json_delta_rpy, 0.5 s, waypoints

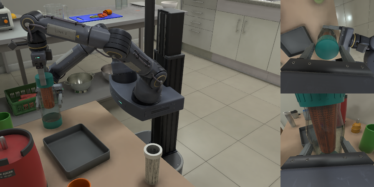R 555 182 105, 23 95 -21, 97 -24 0, 79. L 552 170 230, 0 0 -100, -22 -98 0, 76. Base. Camera 629 1156 659, -41 -78 -48, -89 46 1

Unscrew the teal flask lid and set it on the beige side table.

{"right": {"position": {"x": 0.1, "y": -0.2, "z": 0.2}, "rotation": {"roll": 0.1, "pitch": 0.0, "yaw": 0.0}, "grip": 0.63}, "left": {"position": {"x": -0.2, "y": 0.5, "z": 0.0}, "rotation": {"roll": 0.4, "pitch": -0.1, "yaw": 0.2}, "grip": 0.35}, "base": {"forward": 0.0, "left": -0.1, "turn_left": 0.0}}
